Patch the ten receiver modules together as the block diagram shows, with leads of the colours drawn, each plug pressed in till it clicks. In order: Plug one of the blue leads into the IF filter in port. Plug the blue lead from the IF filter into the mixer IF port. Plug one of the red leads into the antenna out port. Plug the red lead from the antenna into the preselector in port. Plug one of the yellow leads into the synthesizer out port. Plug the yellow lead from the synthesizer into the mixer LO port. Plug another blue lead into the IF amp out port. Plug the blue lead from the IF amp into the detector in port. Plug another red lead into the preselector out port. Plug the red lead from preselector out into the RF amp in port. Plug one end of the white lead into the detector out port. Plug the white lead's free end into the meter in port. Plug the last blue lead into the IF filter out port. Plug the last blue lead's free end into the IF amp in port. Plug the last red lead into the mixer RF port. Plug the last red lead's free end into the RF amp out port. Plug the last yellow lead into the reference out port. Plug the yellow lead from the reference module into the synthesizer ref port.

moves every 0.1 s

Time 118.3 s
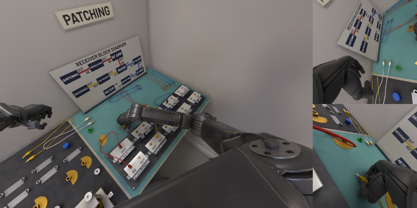C552 R453653327500600500408500539000t515530589i516547591m505537556r492533550l482533545e549609306 L391602306483598498511500401013t514478590i514443591m505463563r492467556l482468550e373550214 E478551

Rt504521486i505479484m500500498r500501498
R501495500t503519489i504481486
R502489500t503517491i504483488m500501498r500501499l500501499
R503478499501498500500t502515492i503484489
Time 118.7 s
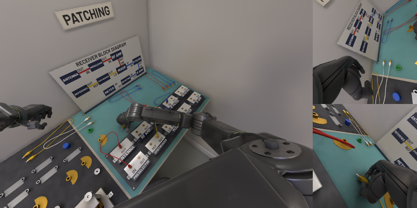C552 R454651327500600500408500539000t515529589i516547591m505537553r492534548l482534544e549609306 L391602306483598498511500401013t514478590i514443591m505464563r492467556l482468550e373550214 E478551

R504468497501495500500t502514492i503485490r499501499l500501499
R508455495503490503500t502514493i503486491e512482516
R512444493506485507500t502513493
R519435490516480516500r500501499
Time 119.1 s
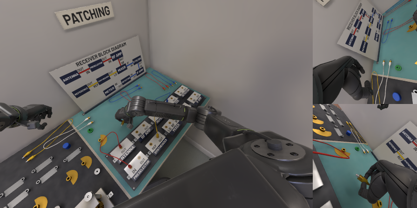C552 R456636326495600504404494528001t514529589i516547591m505538553r491535547l482535543e553604310 L391602306483598498511500401013t514478590i514443591m505464563r492467556l482468550e373550214 E478551

R523430487525476524500t502513494i503487492
R526427488524473522500
R526425492517471513500
R525425500510470504500i503488492
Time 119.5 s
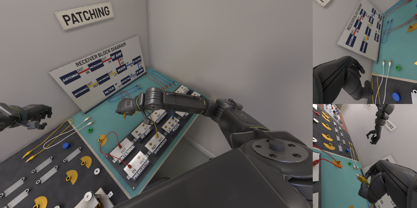C552 R461615324472593522404471499001t514529590i516547591m505538552r491536547l482535543e569596313 L391602306483598498511500401013t514478590i514443591m505464563r492467556l482468550e372550214 E478551

R525427506506469500500
R527438508506470498500
R530452507507471497500
R534479504509473495500
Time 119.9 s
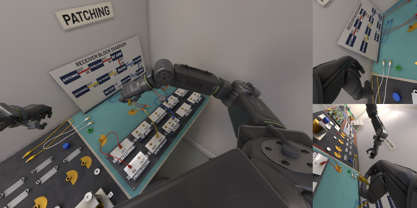C552 R470595326466592520410474465001t514529590i516547591m505538552r491536547l482535543e576579319 L391602306483598498511500401013t514478590i514443591m505464563r492467556l482468550e373550213 E478551

R539504502512474494500
R544531499515476495500
R548550497518477499500
R552561495523478507500
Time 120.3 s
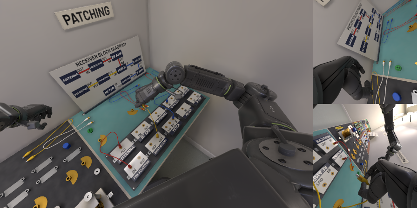C552 R485603326463589526425488435001t514529590i516547591m505538552r491536547l482535543e586577315 L391602306483598498511500401013t514478590i514443591m505464563r492467556l482468550e373550213 E478551

R554563493528479515500
R553561493529480520500
R550558494527482520500
R542551497522485517500
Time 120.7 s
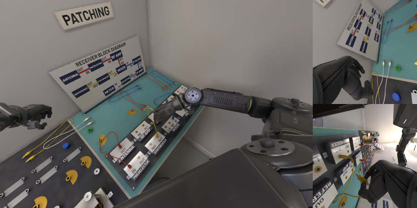C552 R501622325439568539443496418001t514529590i516547591m505538552r491536547l482535543e603578299 L391602306483598498511500401013t514478590i514443591m505464563r492467556l482468550e372550214 E478551

R532543499516489513500
R520531499510493508500
R510520499
R504511498
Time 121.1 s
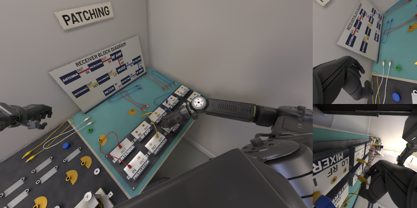C552 R507632325430558541449500414001t514529590i516547591m505538552r491536547l482535543e608580291 L391602306483598498511500401013t514478590i514443591m505464563r492467556l482468550e372550214 E478551

hold
hold
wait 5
R499499499
R499499499500500501500
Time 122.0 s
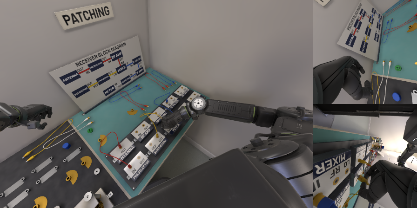C552 R507633325430558541450501414001t514529590i516547591m505538552r491536547l482535543e608581291 L391602306483598498511500401013t514478590i514443591m505463563r492467556l482468550e372550214 E478551

hold
hold
hold
R498507500t503512494
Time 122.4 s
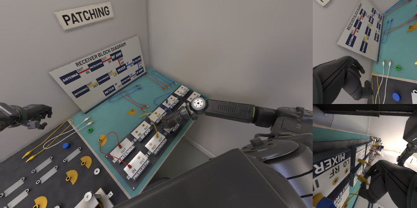C552 R507633325429557541450500414001t514529590i516547591m505538552r491536547l482535543e607581291 L391602306483598498511500401013t514478590i514443591m505464563r492467556l482468550e372550214 E478551

R496513500
R497516500e494509503
R499513499
R501510499
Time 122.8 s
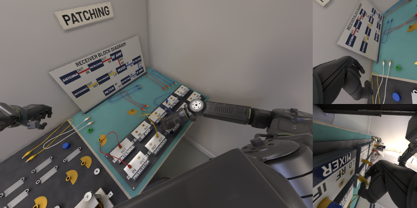C552 R506637325429557541450500414001t515528590i516547591m505538552r491536547l482535543e606584292 L391602306483598498511500401013t514478590i514443591m505464563r492467556l482468550e372550214 E478551

R502507498
R502506498
R503504499
R502503500
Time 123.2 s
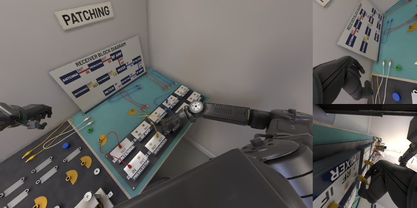C552 R506640325429557541450500414001t515528590i516547591m505538552r491536547l482535543e606584292 L391602306483598498511500401013t514478590i514443591m505464563r492467556l482468550e372550214 E478551

R503502500
R503501499
R505499497
R507499496
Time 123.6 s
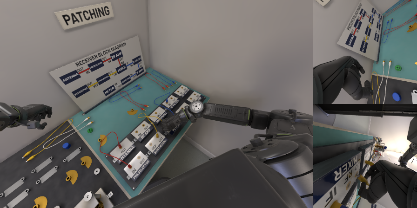C552 R507640325429557541450500414001t515528590i516547591m505538552r491536547l482535543e606584291 L391602306483598498511500401013t514478590i514443591m505464563r492467556l482468550e372550214 E478551

R508499496
R509500496
R509500496
R509501496
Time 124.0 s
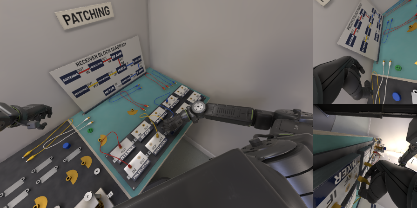C552 R510640324429557541450500414001t515528590i516547591m505538552r491536547l482535543e608582290 L391602306483598498511500401013t514478590i514443591m505464563r492467556l482468550e372550214 E478551

R508501497
hold
R503501499
hold
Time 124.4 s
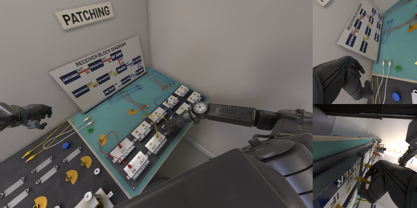C552 R511640323429557541450500414001t516528590i516547591m505538552r491536547l482535543e608582290 L391602306483598498511500401013t514478590i514443591m505464563r492467556l482468550e372550214 E478551

hold
R502502500498500501500t503520488i505481486m500500501r500500501
R502503501497500502500t504529478i507475475
R502505503495500502500t505529477
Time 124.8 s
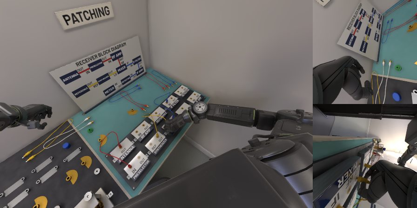C552 R511640323428557540450498413000t515529590i516547591m505537553r492536548l482535543e608582290 L391602306483598498511500401013t514478590i514443591m505464563r492467556l482468550e372550214 E478551

R501507503496500502500t505529477i508473473r500500499
R501508502m500500499
R502508501498500501500t506527479
R503507501e497509497
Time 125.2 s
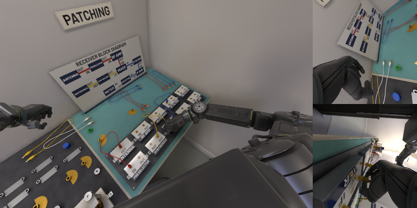C552 R511641324427557538450494414000t514532589i515549591m505538553r492536547l482535543e607584290 L391602306483598498511500401013t514478590i514443591m505464563r492467556l482468550e372550214 E478551

R503507501e497509496
R502507501e498508496
Rt507525478
R502506501
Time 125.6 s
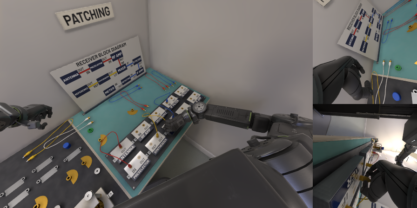C551 R511642325427557538450493414000t512534588i515551591m505538552r492536547l482535543e607586289 L391602306483598498511500401013t514478590i514443591m505464563r492467556l482468550e372550215 E478551

hold
hold
R500501499
R499498498t508523480i508470475
R499497498t506517488i506475483m500500502r500500501l500500501
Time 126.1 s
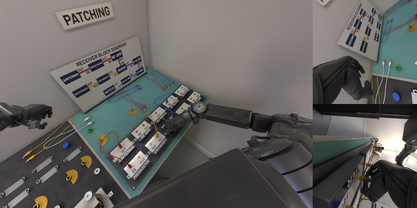C551 R511642325427557538450493414000t512534588i515551591m505538552r492536547l482535543e607586289 L391602306483598498511500401013t514478590i514443591m505464563r492467556l482468550e372550214 E478551

Rt503502498i502490496m500499504r500499505l501499504
Rt501490503i499504501m500499508l500499505
Rt501488503i499507500m500501506r500499506l501498505
Rt501488503i499508500m500500504r500499504
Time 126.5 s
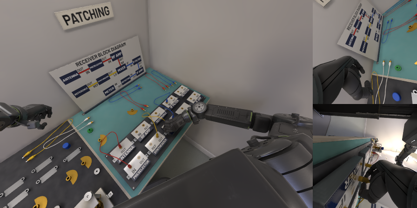C552 R511642324427557538450493414007t514526591i515554591m505537558r492534552l482534548e607586289 L391602306483598498511500401013t514478590i514443591m505464563r492467556l482468550e372550214 E478551

Rt500495500i499504500m500500503l500499502
Rt500500499i500501500m500500504
Ri500499500m500500504r500500501l500500501
R500499499m500500505
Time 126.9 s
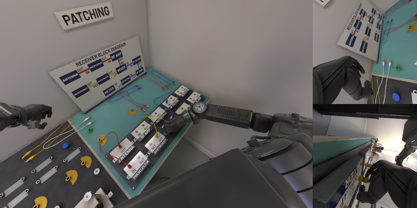C552 R511642324427557538450493414013t514521591i514558591m505537561r492534555l482533550e607586289 L391602306483598498511500401013t514478590i514443591m505464563r492467556l482468550e372550214 E478551

R501498499
R502496498
R504493497
R508485494
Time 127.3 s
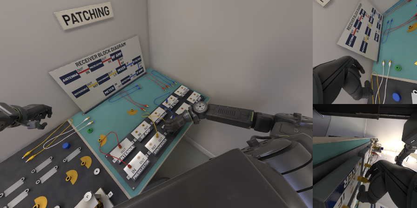C552 R512641324427557538450493414012t514522590i514557591m505536565r492534555l482533550e608584288 L391602306483598498511500401013t514478590i514443591m505464563r492467556l482468550e372550214 E478551

R512477492m500500499
R514465492e516470494
R513455493m500500498
R510450494
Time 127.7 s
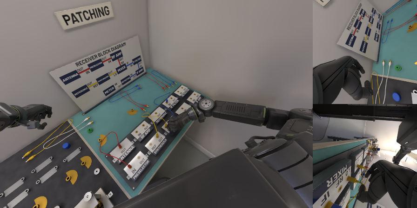C552 R515633322427557538450493414012t514522590i514557591m505536564r492534555l482533550e613575287 L391602306483598498511500401013t514478590i514443591m505464563r492467556l482468550e372550214 E478551

R505449495500499501500
R494449493500498507500
R484447489500498514500
R476447485501497521500
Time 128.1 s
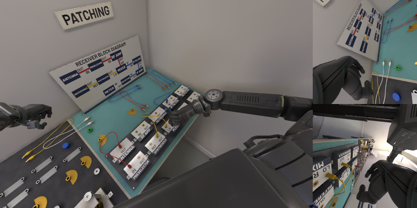C552 R516616320425555537451492413012t514522590i514557591m505536563r492534555l482533550e615562287 L391602306483598498511500401013t514478590i514443591m505464563r492467556l482468550e372550214 E478551

R473448481501497525500e501506496
R474450478500497528500e501528488
R478450476499497530500e500549477
R484452476498499531500e497565466
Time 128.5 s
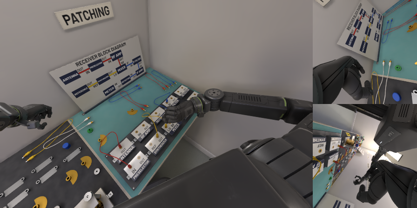C552 R507598314412533534458480412012t514522590i514557591m505536563r492534555l482533550e616567284 L391602306483598498511500401013t514478590i514443591m505464563r492467556l482468550e372550214 E478551

R491455476496500532500e491574457
R498463478492502532500e484577449
R505472480488504531500e477575440
R511484484484507529500e471569429
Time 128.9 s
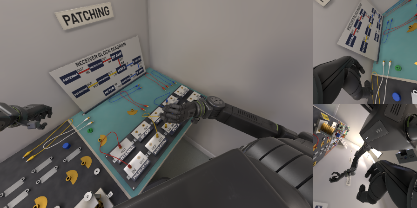C552 R503583306406500534469458415012t514522590i514557591m505536563r492534555l482533550e612591269 L391602306483598498511500401013t514478590i514443591m505464563r492467556l482468550e372550214 E478551

R517495486480509526500e465559420
R522506489477511523500e461546413
R525515490475513520500e457532409
R528523490474515516500e455518409
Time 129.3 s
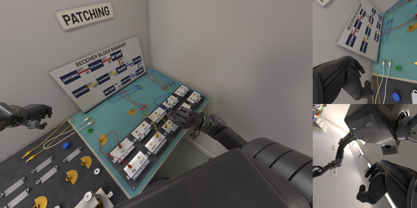C552 R510582302413485547475431432012t514522590i514557591m505536563r492534555l482533550e600608242 L391602306483598498511500401013t514478590i514443591m505464563r492467556l482468550e372550214 E478551

R529527490475515513500e453506413
R529528489477515510500e455497423
R526525490480514508500e459491436
R519518492486510506500e471491458
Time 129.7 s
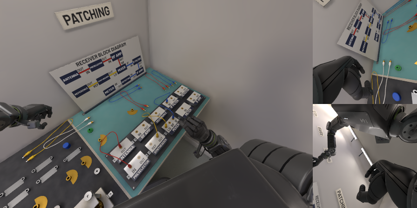C551 R520591300425489565476413458012t514522590i514557591m505536563r492534555l482533550e586608215 L391602306483598498511500401013t514478590i514443591m505464563r492467556l482468550e372550215 E478551

Re484494478
hold
R502501500499500500500
hold
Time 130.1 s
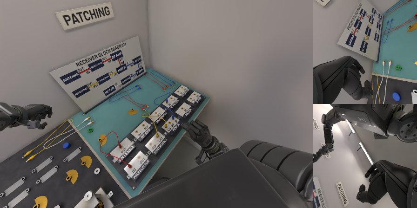C551 R522594299428491569477410464012t514522590i514557591m505536563r492534555l482533550e582607210 L391602306483598498511500401013t514478590i514443591m505464563r492467556l482468550e372550215 E478551

hold
B501498497
B505493488
B511485474
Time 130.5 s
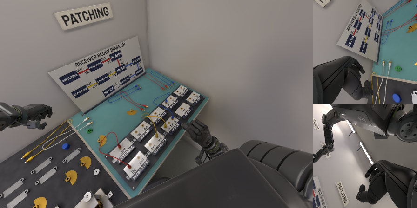C551 R523593299428492569476410464012t514522590i514557591m505536563r492534555l482533550e583607211 L391602306483599498511500401013t514478590i514443591m505464563r492467556l482468550e373550215 E478551

B518477460
B523469447
B526463436
B529458428
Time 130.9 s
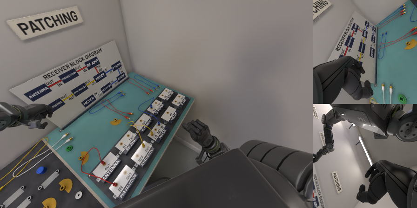C551 R523594299428492569476409465012t514522590i514557591m505536563r492534555l482533550e583607210 L391602306483598498511500401013t514478590i514443591m505464563r492467556l482468550e373550215 E478551

B531455424
B531454423
B530455425
B528459429
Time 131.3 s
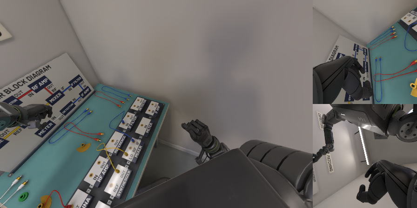C552 R523594299428492569476409465012t514522590i514557591m505536563r492534555l482533550e584606210 L391602306483598498511500401013t514478590i514443591m505464563r492467556l482468550e374550220 E478551

B525464437
B521470448
B516478462
B511486476
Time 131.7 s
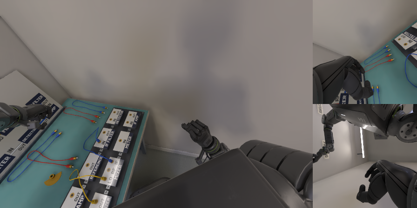C552 R522594298428492569477409465012t514522590i514557591m505536563r492534555l482533550e581606208 L391602305482598498511500401013t514478590i514443591m505464563r492467556l482468550e372550213 E478551

hold
hold
hold
hold
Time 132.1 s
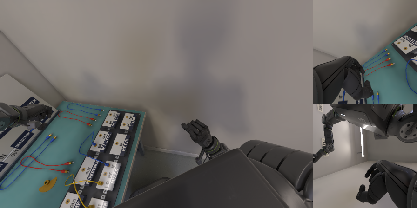C551 R522594299428492569476410464012t514522590i514557591m505536563r492534555l482533550e582606210 L391602306483598498512500401013t514478590i514443591m505464563r492467556l482468550e373550214 E478551

R501501501
hold
hold
hold
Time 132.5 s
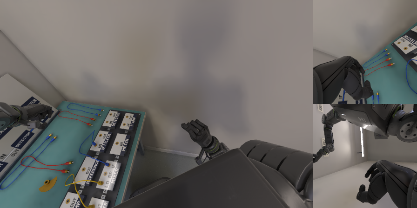C552 R522594299428492569477409465012t514522590i514557591m505536563r492534555l482533550e582607210 L391602306483598498511500401013t514478590i514443591m505464563r492467556l482468550e372550214 E478551

hold
E503500
E520501
E551502
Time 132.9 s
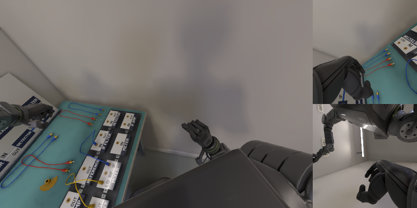C551 R523594299428492569476409465012t514522590i514557591m505536563r492534555l482533550e582607209 L391602307483598498511500401013t514478590i514443591m505464563r492467556l482468550e372550215 E479551

E586504
E614505
E627506
E621505
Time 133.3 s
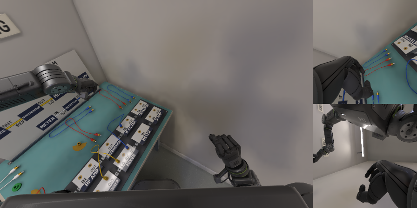C553 R549593284462492592464409477012t514522590i514557591m505536563r492534555l482533550e567606178 L431602344483598505470500405013t514478590i514443591m505464563r492467556l482468550e377549268 E502552

E598504
E562503
hold
hold
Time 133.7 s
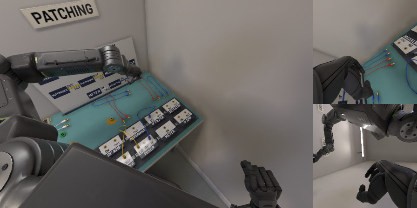C553 R564593266493492599459409490012t514522590i514557591m505536563r492534555l482533550e547606159 L472601360486598510441500419013t514478590i514443591m505464563r492467556l482468550e396549305 E521553

hold
hold
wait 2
L506502502502499499500
L514506505505498497500
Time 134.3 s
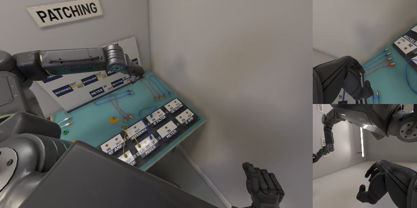C554 R564593264496492600459409491012t514522590i514557591m505536563r492534555l482533550e546606158 L475601361486598511439500420013t514478590i514443591m505464563r492467556l482468550e398549308 E522553

L527512511512496493500
L539517515518495489500
L552523521521494485500
L561528525520493482500
